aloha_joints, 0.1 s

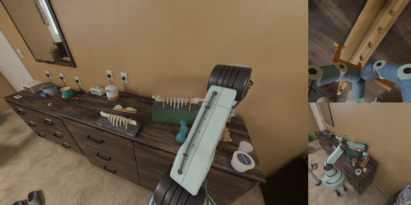R joints 104 42 74 3 64 53, -160 -591 1060, -5 -2 -100, -93 -37 5, 3, tips 0 -7 131, 9 4 133, -10 4 133. Torso joints 312. Base. Head -64 36. Camera 7 131 1580, 36 -73 -59, -90 -44 0
[1.820, 0.727, 1.293, 0.048, 1.114, 0.922, 0.02, 0.000, -0.007, 0.131, 0.009, 0.004, 0.133, -0.010, 0.004, 0.133, 0.312, 0.000, 0.000, 0.000, -1.116, 0.628]

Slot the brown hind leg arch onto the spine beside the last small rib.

[1.792, 0.640, 1.318, 0.044, 1.176, 0.927, 0.00, 0.000, -0.003, 0.129, -0.002, 0.001, 0.125, 0.001, 0.000, 0.126, 0.312, 0.000, 0.000, 0.000, -1.116, 0.628]
